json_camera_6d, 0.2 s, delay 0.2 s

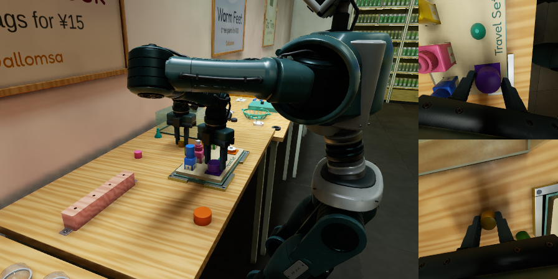R -112 10 1113, -1 93 36, 93 15 -35, 27. L 18 74 855, -1 93 37, 74 25 -62, 52. Base. Camera 1283, 1 -93 -36
{"right": {"position": [-0.112, 0.010, 1.113], "rotation": [0.379, -0.325, 0.866, 0.925, 0.147, -0.350], "gripper": 0.027}, "left": {"position": [0.018, 0.074, 0.855], "rotation": [0.670, -0.271, 0.691, 0.742, 0.255, -0.620], "gripper": 0.052}, "base": [0.000, 0.000, 0.000]}

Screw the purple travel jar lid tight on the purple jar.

{"right": {"position": [-0.112, 0.012, 1.114], "rotation": [0.380, -0.324, 0.866, 0.925, 0.148, -0.350], "gripper": 0.021}, "left": {"position": [0.018, 0.075, 0.855], "rotation": [0.670, -0.271, 0.691, 0.742, 0.254, -0.620], "gripper": 0.041}, "base": [0.000, 0.000, 0.000]}
